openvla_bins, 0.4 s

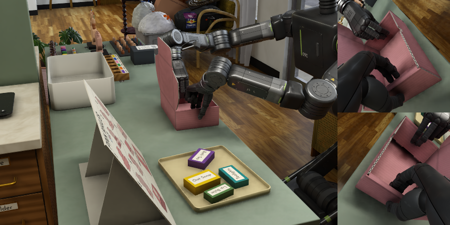R 51 -72 1684, 1 90 44, 25 42 -87, 8, tips 14 35 124, 24 58 125, 6 57 125, -10 41 61, -21 40 56. L 103 0 1485, -20 89 41, 27 46 -85, 28, tips 15 -25 124, 23 -68 125, 6 -68 124, -10 -40 62, -21 -40 56. Base. Camera 636, -3 -92 -39

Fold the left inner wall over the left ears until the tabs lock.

128 128 128 128 128 128 8 128 129 127 128 127 128 128 128 128 128 128 128 128 128 129 128 131 129 108 124 128 74 127 132 129 128 127 128 128 127 128 128 127 128 128 128 128 128 128 128
